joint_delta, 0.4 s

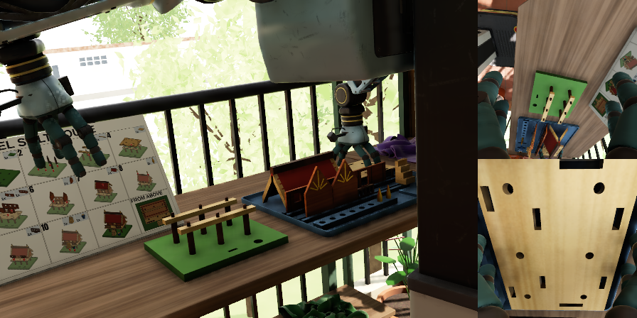R joints 54 59 -87 48 96 -58 -3, 445 -545 27, -1 0 -100, 98 -19 -2, 112, tips 18 -79 123, 19 79 123, -19 80 123, -19 -79 123. L joints 47 71 -47 115 88 -88 -137, 424 276 258, 2 -21 -98, 100 7 0, 112, tips 19 66 131, 19 -66 131, -19 -66 131, -19 66 131. Torso joints 799. Base. Camera -298 556 398, 73 -65 -23, -68 -73 -11

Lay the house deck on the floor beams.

R497495501492501503496500t500505504i500495504m500494504r500505504 L500500500500500500500499i500500500m500500500r500501500 B500500500
